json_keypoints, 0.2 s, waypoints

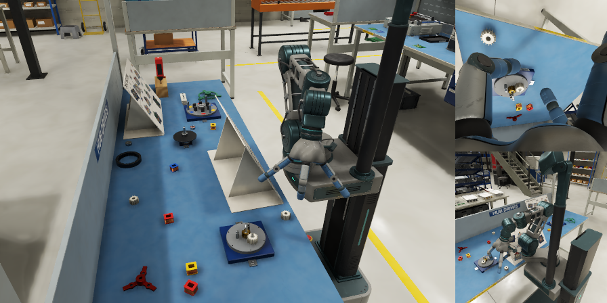R 257 326 1025, 18 30 -94, 45 82 35, 50, tips 0 -34 157, 124 0 138, 0 35 157, -124 0 138. Base. Camera 637 1059 1656, -18 -83 -53, -98 21 0
{"arm": {"points": [235.8, 290.3, 1137.5, 241.5, 297.0, 1012.8, 272.9, 354.6, 1037.0], "thumb": [0.0, -34.3, 157.4], "index": [123.8, 0.0, 138.4], "middle": [0.0, 34.6, 157.0], "ring": [-123.7, 0.0, 138.5]}, "base": [0.0, 0.0, 0.000]}

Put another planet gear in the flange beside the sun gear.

{"arm": {"points": [222.1, 295.5, 1123.8, 219.5, 285.9, 999.3, 246.9, 348.4, 1013.3], "thumb": [0.0, -34.1, 157.3], "index": [123.5, 0.0, 138.9], "middle": [0.0, 34.7, 156.9], "ring": [-123.7, 0.0, 138.0]}, "base": [-0.1, 0.0, 0.000]}
